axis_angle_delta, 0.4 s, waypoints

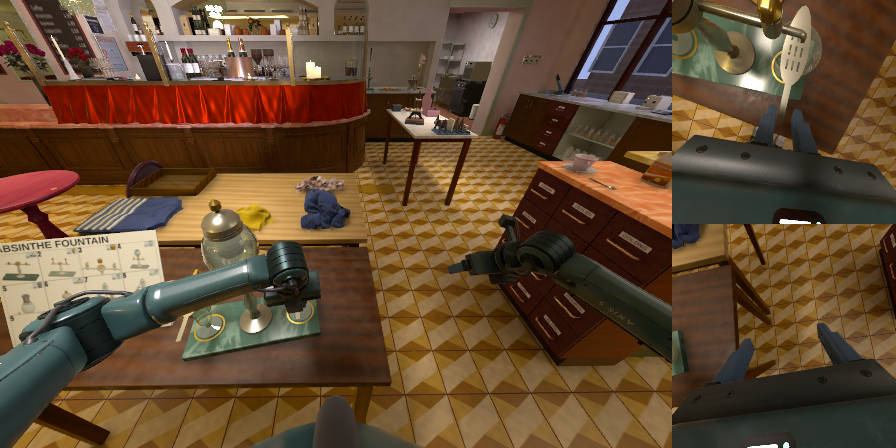R 531 -349 997, 58 5 -81, 9 -100 0, 89. L 454 95 957, 29 6 -95, 20 -98 0, 22. Base. Head 0 36. Camera 117 0 1439, 81 0 -59, 0 -100 0

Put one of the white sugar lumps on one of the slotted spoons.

right position: 0.0 0.0 0.0
left position: -2.6 6.3 12.8; rotation: -0.02 -0.58 -0.82 13.3
base: 0.0 0.0 0.0
